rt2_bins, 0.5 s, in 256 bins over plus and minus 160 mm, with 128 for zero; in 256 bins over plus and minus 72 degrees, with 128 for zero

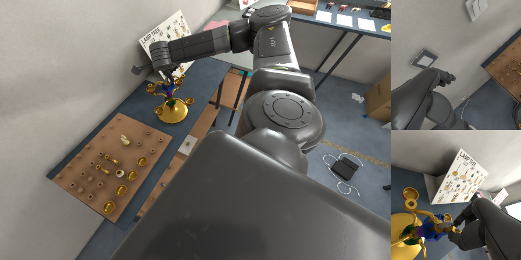R 452 -475 227, -8 -24 -97, 77 -63 10, 0, tips 15 36 124, 16 57 126, 7 45 63, -10 43 56, -22 42 51. L 445 242 541, -26 0 -97, -97 0 26, 96, tips 15 12 123, 21 -106 124, 4 -106 125, -13 -107 122, -28 -104 102. Base. Head -55 57. Camera 32 -58 697, 31 -45 -84, -82 -58 0

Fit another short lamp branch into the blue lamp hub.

0 129 128 123 128 128 130 255 128 128 128 128 128 128 128 128 128 128 128 128 128 128 128 128 128 128 128 128 128 0 128 128 128 128 128 128 128 128 128 128 128 128 128 128 128 128 128 128 128 128
